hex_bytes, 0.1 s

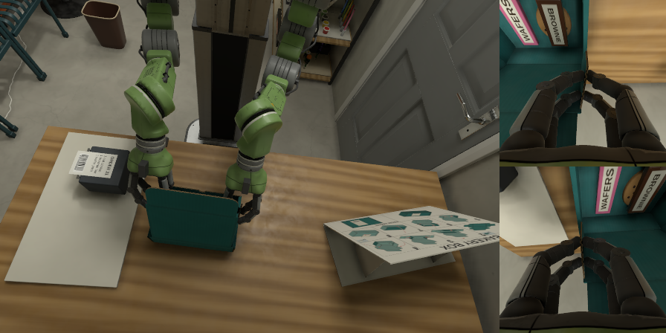R -157 636 206, -7 86 -51, 99 0 -15, 0, tips 19 -8 146, 18 5 146, -18 7 146, -18 -6 146. L 58 635 176, -7 85 -52, 99 0 -13, 0, tips 19 9 147, 18 -4 145, -18 -8 146, -18 5 145. Base. Camera 1637, 12 89 44, 99 -13 0

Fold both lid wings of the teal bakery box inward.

8677FF80D80973584EFFF80080080080080080080080080080080080086A7FB8128037347B2FFF800800800800800800800800800800800800800800800
